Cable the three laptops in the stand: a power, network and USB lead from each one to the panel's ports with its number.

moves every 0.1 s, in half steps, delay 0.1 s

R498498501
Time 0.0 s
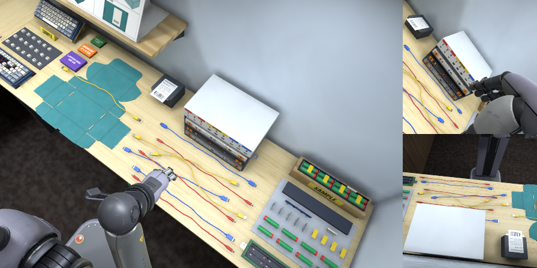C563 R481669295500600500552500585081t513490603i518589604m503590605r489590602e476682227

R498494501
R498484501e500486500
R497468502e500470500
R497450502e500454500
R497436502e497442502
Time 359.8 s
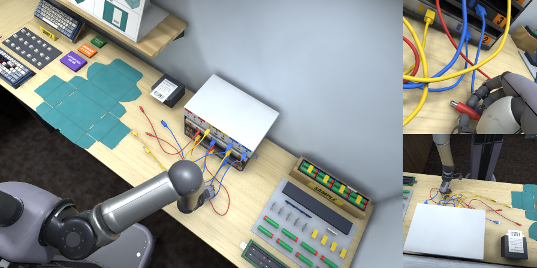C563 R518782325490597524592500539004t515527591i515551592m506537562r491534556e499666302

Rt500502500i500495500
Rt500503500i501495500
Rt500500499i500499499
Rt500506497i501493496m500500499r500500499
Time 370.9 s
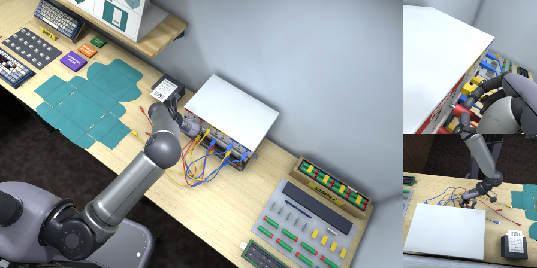C563 R511738375535587534581489443001t514529591i517546593m506538553r491536547e485657316

Rt503516490i502485489
Rt504515492i503486491
Rt504516490i503485489
Rt504515491i503486490
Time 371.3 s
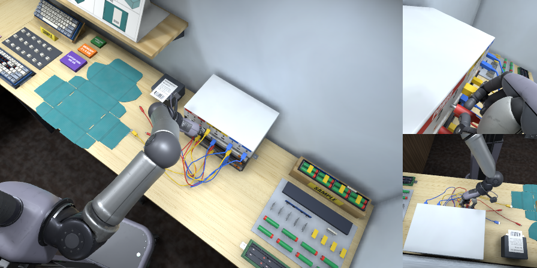C563 R510738375535587534581489443001t514529591i515546593m506538553r491536547e485657316

R499498502499502502500t504519488i504483487
R501498503499504502500t505521486i505480484
R500498504497506501500t505523484i505478482
R502500505497506501500t505525481i506477479
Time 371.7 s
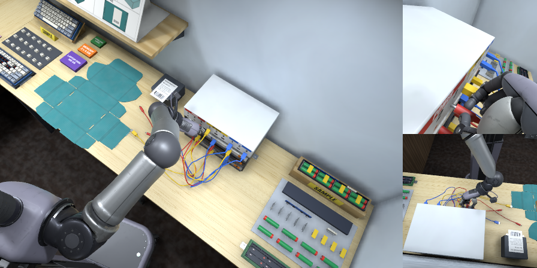C563 R510738376535588533581490442001t514529591i515546593m506538553r491536547e485657316

R502500508497506501500t506527479i507475476
R502500508500506500500
R503498511500508500500
R505500512500510500500
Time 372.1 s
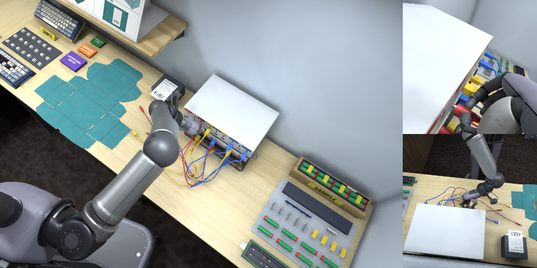C563 R510738376535588531579489440000t514529591i515547594m506538553r491536547e484658318

R506500515500510500500
R507500516500512500500
R507500516500512500500
R507500516500510500500
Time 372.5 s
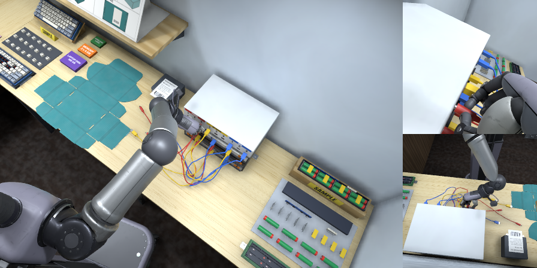C563 R511738377537588529576490435000t513530591i515547594m506538553r491536547e483660319

hold
hold
hold
hold
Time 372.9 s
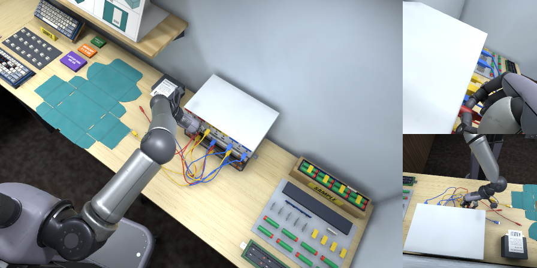C563 R511738378538588527573490432000t513531590i515547594m506538553r491536547e482661321

R501500503
R496498495t506520487i506478483
R494498494t502507496i502491495
Rt500499500i500501500
Rt500498500i500502500
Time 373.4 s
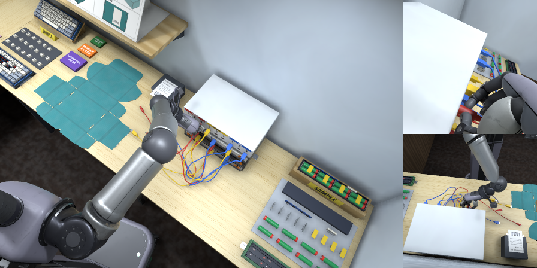C563 R511738377538588528573490432000t513530591i515547594m506538553r491536547e482660320

Rt499497499i499504500
Rt499495500i499505500
Rt500494500i499508498m500499504r500499504
Rt501497500i499505498m500500505
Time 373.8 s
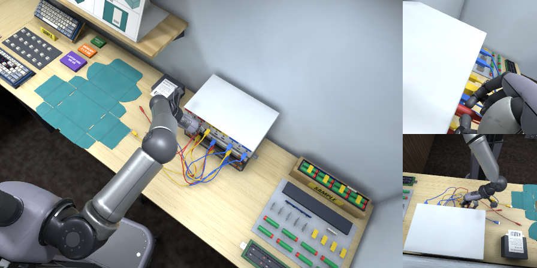C563 R510738377538588527573490432004t513527590i515551594m506538553r491536547e482660320

Rt502499500i500502498m500500505r500499504
Rm500500505r500499505
R498496499i500499500m500500504
R496492498i500499500m500499504r500499504
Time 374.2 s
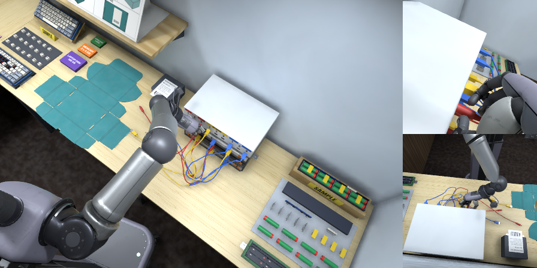C563 R510738377538588527573490432009t514524590i514555592m506537558r491535551e482660320

R496484495
R493476492
R489468487
R484462480
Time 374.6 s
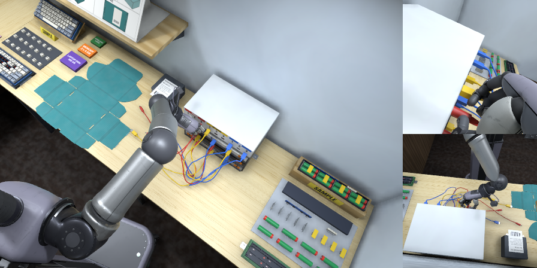C563 R510736376538588527573490432009t514524590i514555592m506536562r491534555e482659319

R480460478t500498501i500502500
R475474484500490500500
R469492494502480501500t500498500
R462510507502466501500
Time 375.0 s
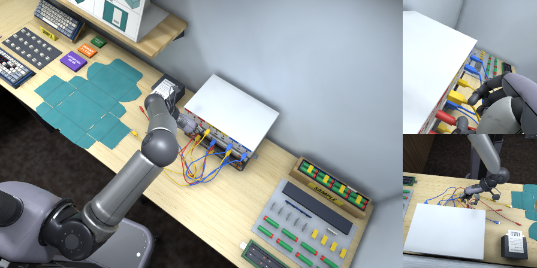C563 R507730373537588529575490434011t514523591i514556592m506536562r491534555e483654316

R456520510502458501500
R452524512502454501500
R452528512501452503500
R453532511501452503500
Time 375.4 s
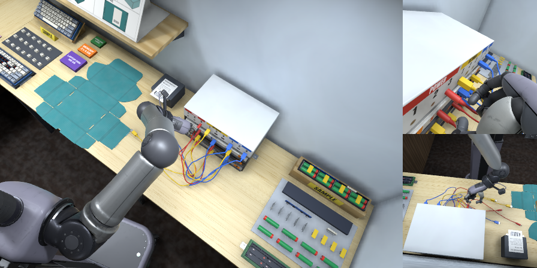C563 R501733375530588536586491450011t514522590i514556592m506536562r491534555e483652314

R453534511501450503500
R454536509501450503500
R454538509501450503500
R457540508501450503500
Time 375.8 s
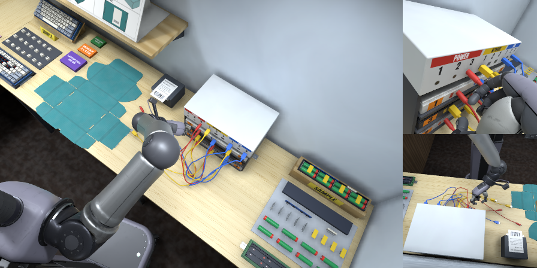C563 R492740378516588544598492480012t514522590i514556592m506536562r491534555e484652314

R457542508500450504500e515518497
R458542509500450504500
R457544508501450503500
R457546508501450503500
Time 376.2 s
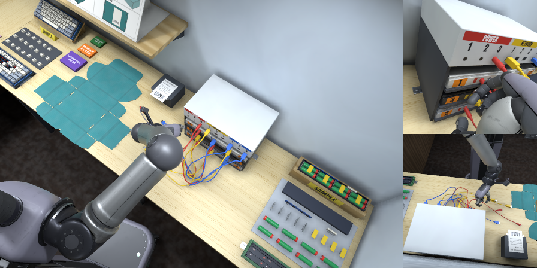C563 R486746379503589546600494505012t514522590i514556592m506536562r491534555e486654314

R458546506501450503500
R459546507501452503500
R459546507498452504500
R461548508498450504500
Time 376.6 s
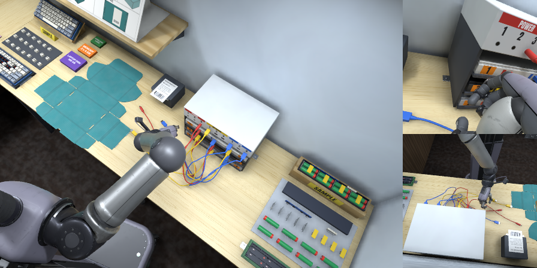C563 R478755381486588545593496537012t514522590i514556592m506536562r491534555e488659314

R459548507499450502500
R459548507499450502500
R459548507499450502500
R459548507498450504500
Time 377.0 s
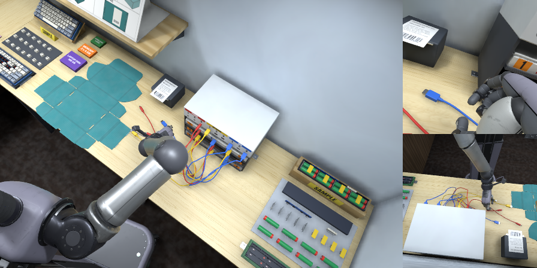C563 R471763382473588538579497562012t514522590i514556592m506536562r491534555e489664315

R461546508498452504500
R461544508499452502500
R461542508499454502500
R467536507499460502500
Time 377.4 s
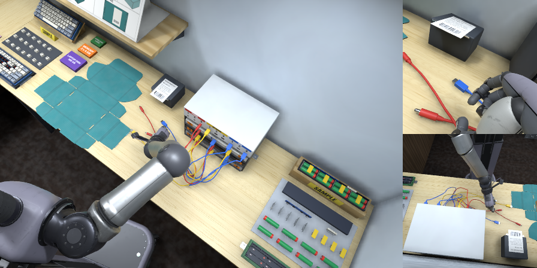C563 R465770383463588529561499579012t514522590i514556592m506536562r491534555e491672315

R474528506497468501500
R483516502
hold
hold
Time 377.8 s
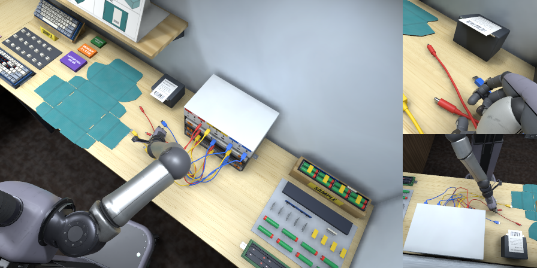C563 R460776384458588520544501590012t514522590i514556592m506536562r491534555e491678316

hold
hold
R488508514500498500500
R479516525
R476522530
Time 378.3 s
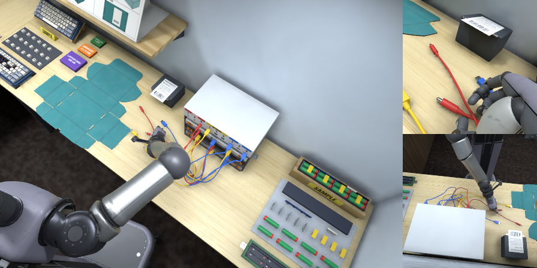C563 R460776384457588520543501590012t514522590i514556592m506536562r491534555e491678316

R480522523
R488520514
R493520505
R497520501
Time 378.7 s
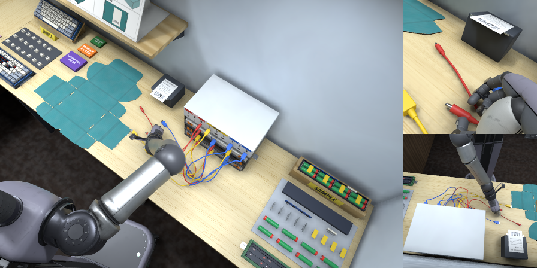C563 R457780388457588519542501591012t514522590i514556592m506536562r491534555e487682320

R498520499
hold
R497506501
hold
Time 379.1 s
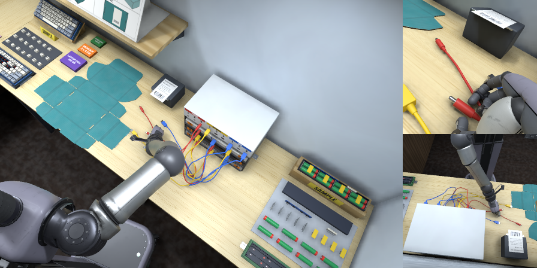C563 R457783389457588520542500591011t514522590i515556591m506536562r491534555e487685320

hold
hold
Ri499501500
R496502498500498500500t500505500i500496500
hold
